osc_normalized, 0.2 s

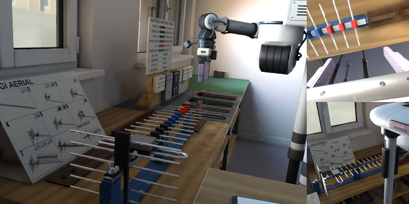R 501 -174 257, -1 0 -100, 1 -100 0, 110. Base. Camera 282 1065 410, 32 -92 -21, -94 -34 6

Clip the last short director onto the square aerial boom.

done
